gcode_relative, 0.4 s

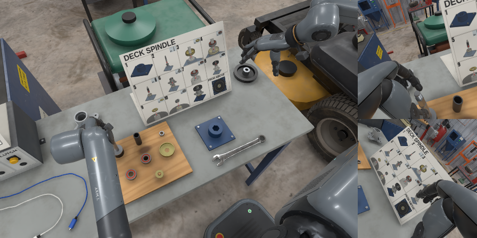R 481 -199 248, 1 0 -100, 94 35 1, 96, tips 17 -13 122, 29 106 123, 6 107 125, -18 107 121. L 609 342 153, -7 -33 -94, -100 4 6, 21, tips 17 -20 123, 26 -72 125, 6 -44 75, -13 -40 67. Base. Camera 183 351 822, 43 -30 -85, -59 -81 -1

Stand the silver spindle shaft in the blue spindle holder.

T2 G91 G1 X0.0 Y0.0 Z0.0 A0.0 B0.0 C0.0 S14.0
T2 M100 (thumb) 0.1 -4.7 0.0
T2 M100 (index) 0.0 4.4 -0.2
